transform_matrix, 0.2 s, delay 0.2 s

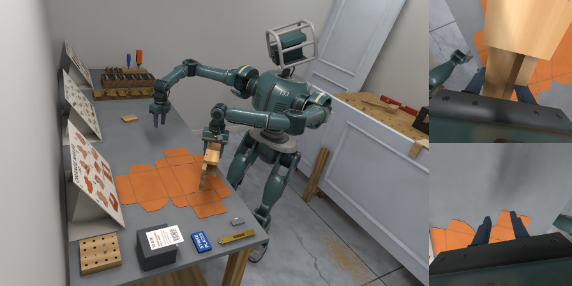R 470 -421 149, 0 -1 -100, -100 -8 0, 40. L 498 -28 180, 0 0 -100, 57 -82 0, 58. Base. Camera 1379 604 889, -70 -50 -52, -64 75 14
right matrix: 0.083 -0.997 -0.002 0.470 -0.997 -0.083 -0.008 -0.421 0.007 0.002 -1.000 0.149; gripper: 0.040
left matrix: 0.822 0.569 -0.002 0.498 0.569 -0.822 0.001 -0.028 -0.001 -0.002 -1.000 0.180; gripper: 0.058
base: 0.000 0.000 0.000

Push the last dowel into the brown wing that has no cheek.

right matrix: 0.083 -0.997 -0.001 0.469 -0.997 -0.083 -0.008 -0.421 0.008 0.002 -1.000 0.149
left matrix: 0.822 0.570 -0.003 0.498 0.570 -0.822 -0.003 -0.028 -0.004 0.001 -1.000 0.182; gripper: 0.018
base: -0.006 0.016 0.031
